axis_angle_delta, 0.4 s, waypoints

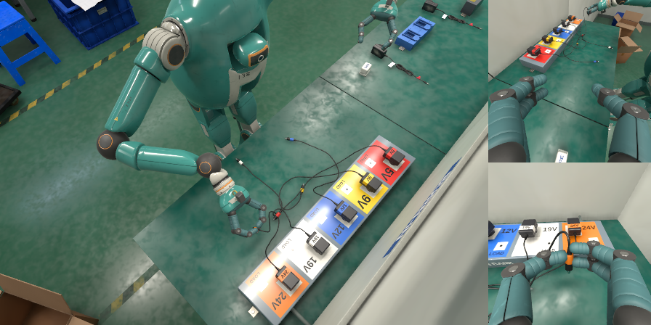R 551 -410 945, 89 -8 -45, -6 -100 6, 3, tips 0 -11 128, 12 8 130, -12 10 131. L 400 359 1045, 30 -81 -50, -94 -35 0, 68, tips 0 43 145, 12 -42 146, -12 -42 146. Base. Camera 745 -630 1841, -37 34 -86, 72 69 -3

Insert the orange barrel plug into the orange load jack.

right position: 7.9 -7.6 -1.9; rotation: -0.09 -0.97 0.24 27.8; gripper: 0.0; thumb: 0.0 1.5 -1.0; index: 0.0 -1.3 -0.8; middle: 0.0 -1.5 -0.9
left position: 0.0 0.0 -0.1; gripper: 6.8; thumb: 0.0 0.0 0.0; index: 0.0 0.0 0.0; middle: 0.0 0.0 0.0
base: 0.0 0.0 0.0
